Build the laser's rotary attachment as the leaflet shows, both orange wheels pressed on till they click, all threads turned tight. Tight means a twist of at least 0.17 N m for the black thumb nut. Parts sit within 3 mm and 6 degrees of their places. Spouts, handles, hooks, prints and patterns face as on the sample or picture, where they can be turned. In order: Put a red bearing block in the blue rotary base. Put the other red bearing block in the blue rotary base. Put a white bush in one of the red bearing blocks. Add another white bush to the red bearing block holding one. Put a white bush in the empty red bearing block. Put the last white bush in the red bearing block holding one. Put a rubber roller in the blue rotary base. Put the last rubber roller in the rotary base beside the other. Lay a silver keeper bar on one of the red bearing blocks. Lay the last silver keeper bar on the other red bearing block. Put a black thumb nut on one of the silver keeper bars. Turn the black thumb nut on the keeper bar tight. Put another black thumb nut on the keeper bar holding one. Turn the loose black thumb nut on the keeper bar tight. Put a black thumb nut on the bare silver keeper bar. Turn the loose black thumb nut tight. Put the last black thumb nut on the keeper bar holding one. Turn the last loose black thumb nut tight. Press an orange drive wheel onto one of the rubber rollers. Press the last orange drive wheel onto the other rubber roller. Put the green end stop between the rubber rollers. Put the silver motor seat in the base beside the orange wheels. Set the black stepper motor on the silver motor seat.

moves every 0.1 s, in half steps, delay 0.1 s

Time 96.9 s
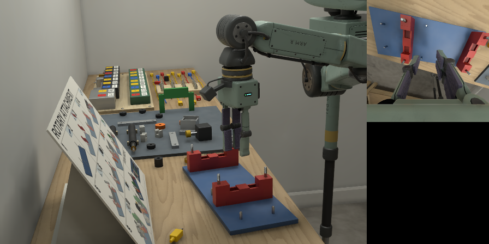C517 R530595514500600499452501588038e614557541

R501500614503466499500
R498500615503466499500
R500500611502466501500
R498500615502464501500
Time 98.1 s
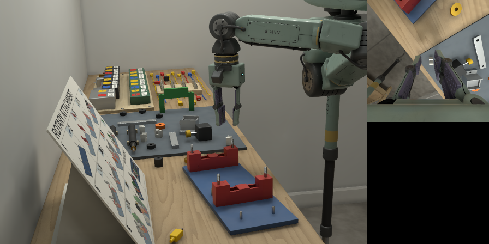C517 R529602577500600499408501540030e612553542

R500542515502496501500
R499528506
hold
hold
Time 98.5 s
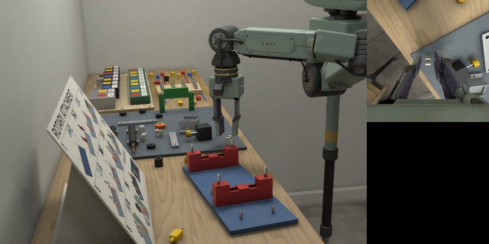C517 R529610580500600500407500537030e611555542

R500500500
hold
R500506500500498500500
R501508503
R501510503
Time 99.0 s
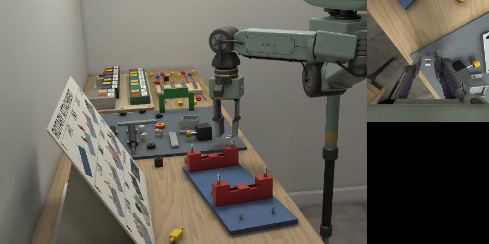C517 R529610580500600500407500536030e611555541

R500510500
R500510500
R500510500
R500510500
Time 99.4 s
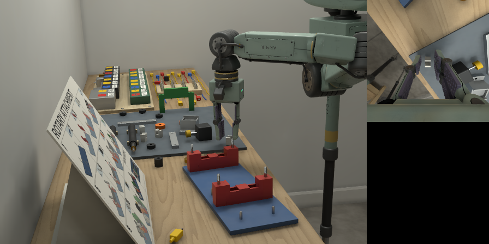C517 R529612580500600500407500536030e611556541

R500510500
R500506500
hold
hold
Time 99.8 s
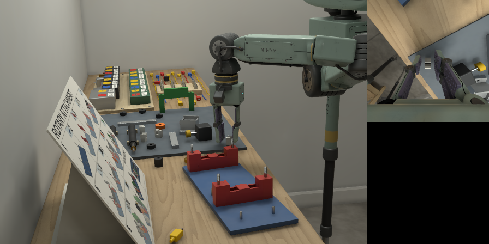C517 R529614580500600500407500536030e611557541

R500500500500500500479
hold
hold
hold
